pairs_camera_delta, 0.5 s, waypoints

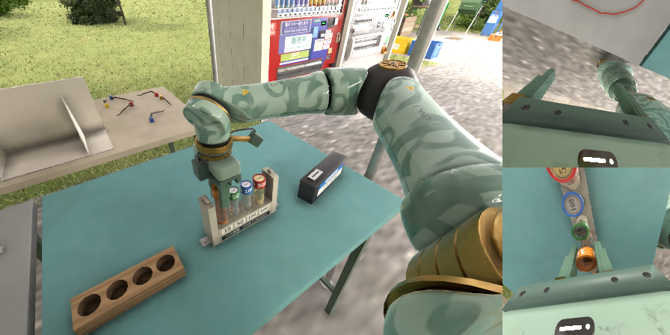R -70 66 524, -1 79 61, 58 50 -64, 30. L -494 282 -79, 0 79 61, 72 -42 55, 110. Base. Head -44 38. Camera 499, 0 -79 -61

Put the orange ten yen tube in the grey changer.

R: position x=+0 y=+10 z=+7 grip=-5 | L: position x=+0 y=+0 z=+0 | base forward=+0 left=+0 turn_left=+0.0 | head pan=+0.1 tilt=+0.0
